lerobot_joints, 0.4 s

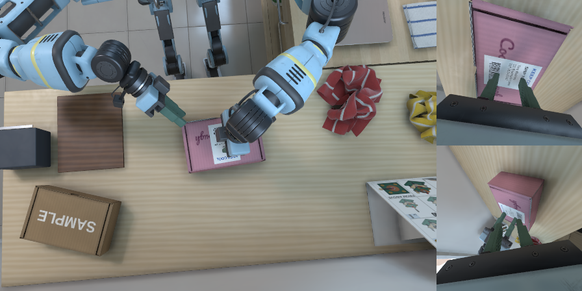R joints 132 50 -87 127 -111 53 -14, 520 -85 154, 59 54 -60, -73 3 -69, 30. L joints 136 13 -97 69 -68 81 -39, 595 21 94, 2 -22 -98, 100 -5 3, 42. Torso joints 363. Base. Camera 695 -34 860, -12 4 -99, 21 98 2
{"right_j1.pos": 132.5, "right_j2.pos": 50.4, "right_j3.pos": -87.5, "right_j4.pos": 126.7, "right_j5.pos": -111.3, "right_j6.pos": 52.5, "right_j7.pos": -13.7, "right_grip.pos": 27, "left_j1.pos": 135.6, "left_j2.pos": 13.3, "left_j3.pos": -97.3, "left_j4.pos": 68.8, "left_j5.pos": -68.4, "left_j6.pos": 81.3, "left_j7.pos": -38.8, "left_grip.pos": 38, "t1.pos": 363.0, "forward.pos": 0.0, "left.pos": 0.0, "turn_left.pos": 0.0}

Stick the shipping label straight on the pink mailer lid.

{"right_j1.pos": 133.8, "right_j2.pos": 53.8, "right_j3.pos": -83.7, "right_j4.pos": 121.8, "right_j5.pos": -94.1, "right_j6.pos": 55.9, "right_j7.pos": -24.3, "right_grip.pos": 27, "left_j1.pos": 135.6, "left_j2.pos": 13.3, "left_j3.pos": -98.0, "left_j4.pos": 68.9, "left_j5.pos": -68.1, "left_j6.pos": 80.8, "left_j7.pos": -38.9, "left_grip.pos": 60, "t1.pos": 362.8, "forward.pos": 0.1, "left.pos": 0.0, "turn_left.pos": 0.0}
